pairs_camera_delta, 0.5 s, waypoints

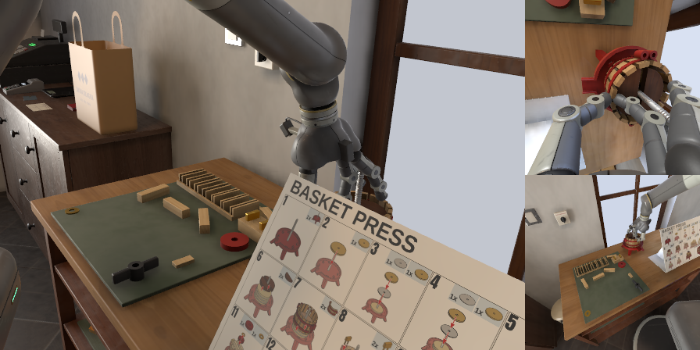R 124 60 842, 18 85 50, 81 -42 42, 1, tips 0 -13 175, 30 100 175, 0 11 178, -30 95 176. Base. Camera 1316, 3 -93 -38

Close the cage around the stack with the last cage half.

position x=+0 y=-10 z=-4 grip=+9 thumb thumb_x=+0 thumb_y=-5 thumb_z=+0 index index_x=+0 index_y=+0 index_z=+0 middle middle_x=+0 middle_y=+5 middle_z=+0 ring ring_x=+0 ring_y=+0 ring_z=+0 | base forward=+0 left=+0 turn_left=+0.0
